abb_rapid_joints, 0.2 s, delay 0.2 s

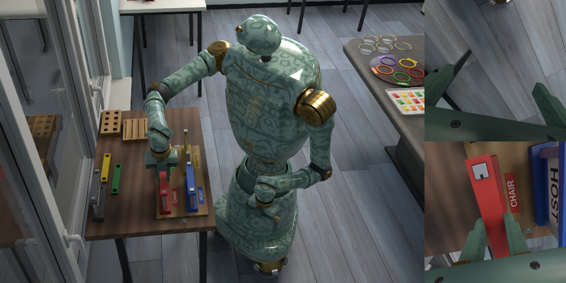R joints 88 11 -72 73 116 -125 49, 569 -44 907, 1 0 -100, -80 60 0, 25. L joints -3 9 -8 125 61 -140 76, 317 234 685, 0 0 -100, -18 98 0, 110. Torso joints 256. Base. Camera 1183 825 2029, -52 -53 -67, -72 69 2
T_ROB_R: MoveAbsJ [88.0,10.7,-72.2,72.7,116.2,-124.7,49.0], vmax, fine, tool0;
T_ROB_R: g_MoveTo 25.2;
T_ROB_L: MoveAbsJ [-3.3,9.2,-7.5,124.6,60.7,-139.6,75.8], vmax, fine, tool0;
T_ROB_L: g_MoveTo 110.0;
Set_torso [256.2];
Set_base [0.0,0.0,0.0];

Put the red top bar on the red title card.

T_ROB_R: MoveAbsJ [86.2,10.7,-72.2,72.6,113.7,-123.1,48.1], vmax, fine, tool0;
T_ROB_R: g_MoveTo 0.0;
T_ROB_L: MoveAbsJ [-3.1,9.1,-7.5,124.5,60.8,-139.9,75.9], vmax, fine, tool0;
Set_base [-0.1,-0.1,0.0];
